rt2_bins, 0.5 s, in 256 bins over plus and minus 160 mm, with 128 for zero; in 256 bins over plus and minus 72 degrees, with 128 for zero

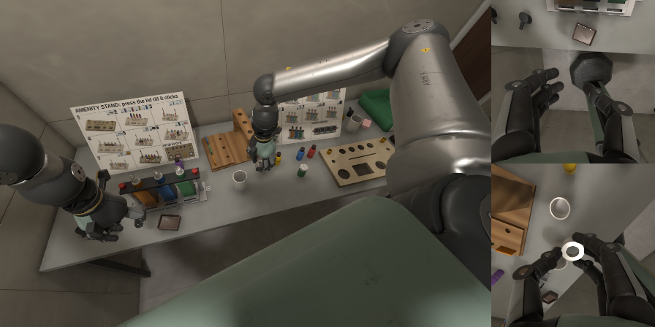R 474 -263 145, -1 0 -100, -91 -42 1, 31, tips 0 -25 144, 23 8 147, 0 24 147, -23 5 146. L 387 174 251, 1 1 -100, -22 -98 -1, 30, tips 0 25 145, 23 -30 147, 0 -22 147, -23 -30 146. Base. Head -26 55. Camera 120 -32 747, 52 -25 -82, -43 -90 0

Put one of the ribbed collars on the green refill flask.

0 148 200 156 128 128 192 223 128 128 128 128 128 128 128 129 128 128 128 128 128 128 128 128 128 128 195 128 128 128 128 128 128 128 128 128 128 128 128 128 128 128 128 128
